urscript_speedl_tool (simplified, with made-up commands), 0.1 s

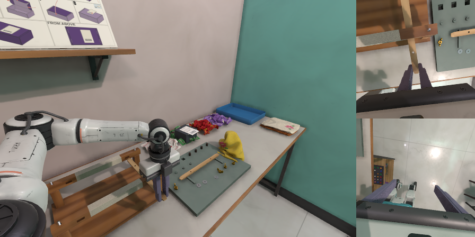R 356 201 27, 0 100 0, 66 0 -75, 128. L -58 492 427, 0 100 0, 76 0 65, 19. Base. Head 49 24. Camera 616, 0 41 91, 100 0 0

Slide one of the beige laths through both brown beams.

right: speedl(in_tool([0.000, 0.000, 0.000, 0.00, 0.00, 0.00]), a=5)
right: rq_move(0)
left: speedl(in_tool([0.012, 0.000, 0.001, 0.00, 0.00, 0.00]), a=5)
left: rq_move(254)
set_base([0.000, 0.000, 0.00])
set_head([0.00, 0.00])
